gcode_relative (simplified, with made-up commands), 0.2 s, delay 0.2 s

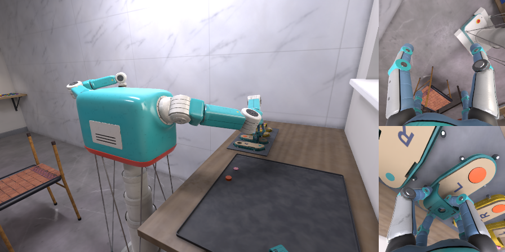R 539 -492 42, 2 -14 -99, 100 -1 2, 53, tips 0 -32 122, 2 0 111, 0 34 122, -10 0 115. L 340 376 187, 0 0 -100, 0 -100 0, 126, tips 0 73 123, 73 0 123, 0 -73 123, -73 0 123. Base. Camera -613 -705 509, 81 48 -33, 50 -87 -5

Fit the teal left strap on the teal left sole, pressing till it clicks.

T1 G91 G1 X-0.2 Y0.0 Z-5.8 A0.0 B0.0 C0.0 S37.7
T1 M100 (index) 1.0 0.0 1.6
T2 G91 G1 X-0.3 Y0.1 Z0.1
